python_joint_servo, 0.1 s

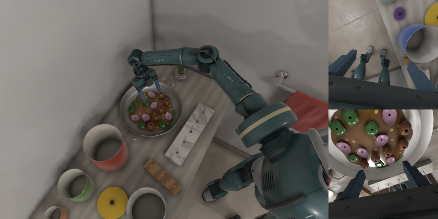R joints 38 88 -53 57 -68 95 -140, 284 -632 134, -13 39 -91, -96 -28 2, 81. L joints 98 9 -82 76 96 -101 69, 480 -12 302, 0 0 -100, 0 -100 0, 110. Torso joints 479. Base. Camera 474 -89 1083, -20 -41 -89, -91 42 1
right.servo_j([0.665, 1.538, -0.931, 0.991, -1.181, 1.666, -2.440])
right.gripper.move(0.081)
left.servo_j([1.713, 0.149, -1.426, 1.332, 1.670, -1.764, 1.204])
left.gripper.move(0.110)
torso.move(0.479)
base.move(0.000, 0.000, 0.000)

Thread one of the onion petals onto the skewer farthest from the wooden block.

right.servo_j([0.664, 1.490, -0.934, 0.968, -1.255, 1.680, -2.573])
right.gripper.move(0.078)
left.servo_j([1.712, 0.149, -1.427, 1.331, 1.670, -1.764, 1.203])
